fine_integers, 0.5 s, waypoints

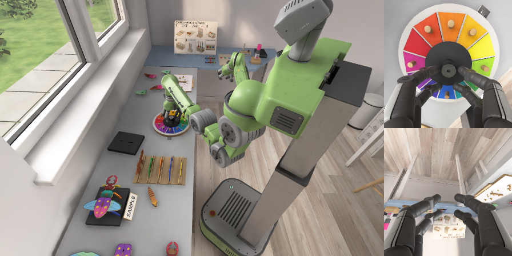R 527 -463 147, 51 -40 -76, 62 79 0, 25, tips 18 -21 146, 18 20 146, -18 20 146, -18 -20 147. L 565 33 54, 0 1 -100, -37 -93 -1, 35, tips 19 27 146, 18 -25 146, -18 -19 145, -18 18 144. Base. Camera -72 652 840, 44 -56 -70, -78 -63 2
52660,-46282,14717,8070,23266,-2903,2508,1825,-2068,14646,1842,2039,14625,-1842,1988,14643,-1842,-2019,14681,56485,3262,5405,-30786,5845,-3,3545,1857,2671,14618,1842,-2475,14618,-1842,-1860,14470,-1842,1774,14429,0,0,0

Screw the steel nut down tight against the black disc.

52677,-46272,14722,8062,23261,-2922,2547,1856,-2106,14633,1842,2121,14652,-1842,2021,14652,-1842,-2001,14654,56334,2297,5400,-31299,-2037,8,3482,1857,2567,14614,1842,-2558,14612,-1842,-2460,14570,-1842,2579,14610,-4,-2,-1
